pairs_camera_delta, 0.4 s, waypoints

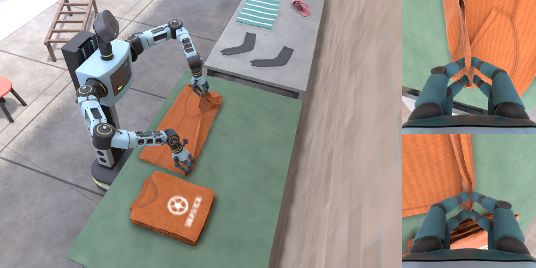R -71 172 1570, 32 71 63, 88 2 -47, 0, tips 18 -6 130, 19 10 130, -19 5 128, -19 -7 128. L 10 -246 1825, 22 70 68, -91 -10 40, 0, tips 20 7 131, 19 -6 132, -19 -4 132, -19 11 131. Base. Camera 1366, 4 -64 -76

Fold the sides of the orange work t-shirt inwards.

R: position x=-28 y=-5 z=+8 rotation rx=-2.7 ry=+5.9 rz=-5.5 grip=-1 thumb thumb_x=+0 thumb_y=+27 thumb_z=-18 index index_x=+0 index_y=-40 index_z=-31 middle middle_x=+0 middle_y=-33 middle_z=-26 ring ring_x=+0 ring_y=+33 ring_z=-26 | L: position x=-40 y=+15 z=+39 rotation rx=-2.7 ry=+5.5 rz=-4.8 grip=+1 thumb thumb_x=-1 thumb_y=-31 thumb_z=-21 index index_x=+0 index_y=+42 index_z=-37 middle middle_x=+0 middle_y=+42 middle_z=-38 ring ring_x=+0 ring_y=-44 ring_z=-34 | base forward=+0 left=+0 turn_left=+0.0
